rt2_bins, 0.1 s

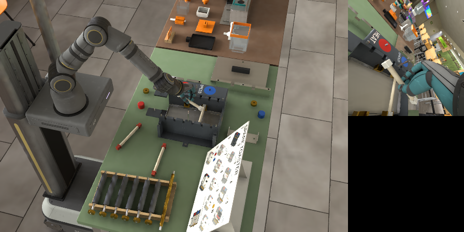R 536 159 145, 22 -5 -97, 45 89 6, 6, tips 12 29 104, 17 48 105, 3 48 105. Base. Camera 823 -992 1458, -19 61 -77, 96 26 -3

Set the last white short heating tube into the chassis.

0 127 129 126 129 127 107 255 128 128 128 128 128 128 128 128 128 128 128 128
